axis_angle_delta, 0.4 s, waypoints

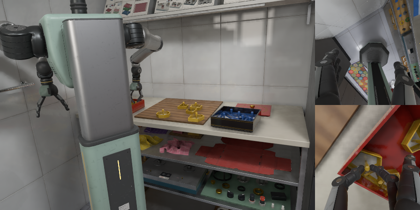R 575 -465 61, 4 11 -99, 23 97 12, 10, tips 0 -15 145, 23 92 138, 0 12 147, -23 91 139. L 371 135 166, 0 0 -100, -4 -100 0, 126, tips 0 76 145, 23 -74 147, 0 -74 147, -23 -74 147. Base. Camera -961 277 495, 82 -50 -27, -53 -84 -7

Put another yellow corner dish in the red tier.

right position: 0.0 0.0 -0.1; rotation: 0.38 0.91 0.18 0.3; gripper: 1.0; thumb: 0.0 -0.1 0.0; index: 0.0 0.1 0.0; middle: 0.0 0.1 0.0; ring: 0.0 0.0 0.0
left position: 0.0 0.0 0.0
base: 0.0 0.0 0.0
